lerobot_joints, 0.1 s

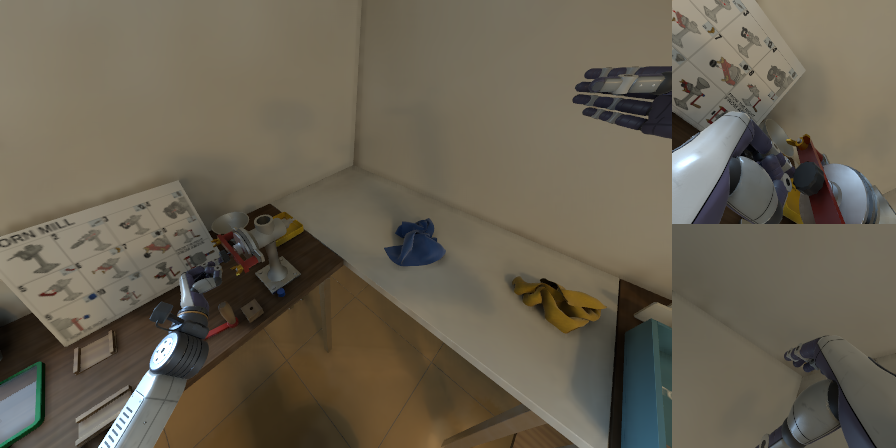R joints 33 59 27 123 -109 72 -76, 483 -368 572, 64 77 -2, 77 -64 -4, 96, tips 15 -12 123, 21 106 124, 4 106 125, -13 107 122, -28 104 102. L joints -16 26 -3 124 140 28 -28, 530 288 169, 88 -48 0, -48 -88 0, 0, tips 21 -44 80, 18 -46 124, 6 -44 74, -10 -40 66, -23 -39 59. Torso joints 749. Head -2 40. Camera 135 -3 620, 76 -2 -64, -3 -100 0
{"right_j1.pos": 33.2, "right_j2.pos": 59.5, "right_j3.pos": 27.2, "right_j4.pos": 123.2, "right_j5.pos": -108.9, "right_j6.pos": 72.2, "right_j7.pos": -76.3, "right_grip.pos": 100, "right_thumb_x.pos": 14.9, "right_thumb_y.pos": -12.0, "right_thumb_z.pos": 123.1, "right_index_x.pos": 21.1, "right_index_y.pos": 105.6, "right_index_z.pos": 124.2, "right_middle_x.pos": 3.9, "right_middle_y.pos": 106.3, "right_middle_z.pos": 125.3, "right_ring_x.pos": -12.5, "right_ring_y.pos": 106.7, "right_ring_z.pos": 121.6, "right_little_x.pos": -28.1, "right_little_y.pos": 104.4, "right_little_z.pos": 102.2, "left_j1.pos": -16.2, "left_j2.pos": 25.9, "left_j3.pos": -3.2, "left_j4.pos": 123.5, "left_j5.pos": 139.6, "left_j6.pos": 28.4, "left_j7.pos": -27.9, "left_grip.pos": 0, "left_thumb_x.pos": 20.9, "left_thumb_y.pos": -43.9, "left_thumb_z.pos": 80.4, "left_index_x.pos": 17.5, "left_index_y.pos": -45.9, "left_index_z.pos": 123.8, "left_middle_x.pos": 6.1, "left_middle_y.pos": -43.6, "left_middle_z.pos": 74.4, "left_ring_x.pos": -10.2, "left_ring_y.pos": -40.0, "left_ring_z.pos": 66.3, "left_little_x.pos": -22.6, "left_little_y.pos": -38.7, "left_little_z.pos": 59.4, "t1.pos": 748.6, "pan.pos": -1.6, "tilt.pos": 40.1}

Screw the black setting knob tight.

{"right_j1.pos": 33.2, "right_j2.pos": 59.5, "right_j3.pos": 27.2, "right_j4.pos": 123.2, "right_j5.pos": -108.9, "right_j6.pos": 72.2, "right_j7.pos": -76.3, "right_grip.pos": 100, "right_thumb_x.pos": 14.9, "right_thumb_y.pos": -12.0, "right_thumb_z.pos": 123.1, "right_index_x.pos": 21.1, "right_index_y.pos": 105.6, "right_index_z.pos": 124.3, "right_middle_x.pos": 3.9, "right_middle_y.pos": 106.3, "right_middle_z.pos": 125.3, "right_ring_x.pos": -12.6, "right_ring_y.pos": 106.7, "right_ring_z.pos": 121.6, "right_little_x.pos": -28.1, "right_little_y.pos": 104.3, "right_little_z.pos": 102.2, "left_j1.pos": -18.8, "left_j2.pos": 26.8, "left_j3.pos": -0.8, "left_j4.pos": 124.0, "left_j5.pos": 139.6, "left_j6.pos": 26.7, "left_j7.pos": -26.4, "left_grip.pos": 0, "left_thumb_x.pos": 21.0, "left_thumb_y.pos": -44.1, "left_thumb_z.pos": 79.9, "left_index_x.pos": 16.5, "left_index_y.pos": -47.4, "left_index_z.pos": 123.7, "left_middle_x.pos": 6.0, "left_middle_y.pos": -43.6, "left_middle_z.pos": 74.3, "left_ring_x.pos": -10.3, "left_ring_y.pos": -40.2, "left_ring_z.pos": 65.7, "left_little_x.pos": -22.6, "left_little_y.pos": -38.7, "left_little_z.pos": 59.3, "t1.pos": 748.5, "pan.pos": -1.6, "tilt.pos": 40.1}
